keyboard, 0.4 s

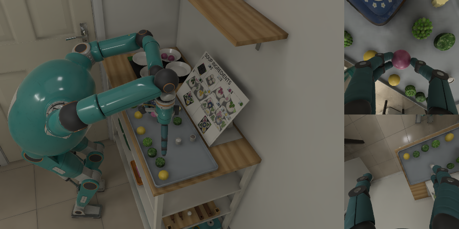R 19 727 653, 0 100 0, -7 0 100, 126, tips 0 -75 146, 12 74 147, -12 74 147. L -17 975 1031, 1 100 0, 90 -1 -43, 35, tips 0 26 145, 12 -25 146, -12 -26 147. Base. Camera 1039, 5 69 72, 100 -7 0

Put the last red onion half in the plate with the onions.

L> d10 r32 w74 x15
